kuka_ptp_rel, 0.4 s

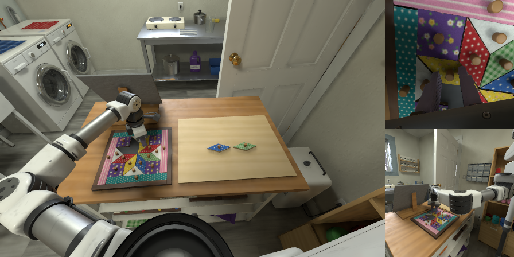R joints -59 85 92 101 95 89 36, 744 68 854, -1 0 -100, -98 -18 1, 26. Torso joints 643. Base. Camera 246 -22 1433, 65 -19 -74, -28 -96 0

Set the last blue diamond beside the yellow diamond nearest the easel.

PTP_REL {A1 1.58, A2 1.64, A3 -1.94, A4 2.91, A5 -2.05, A6 1.69, A7 -6.18}
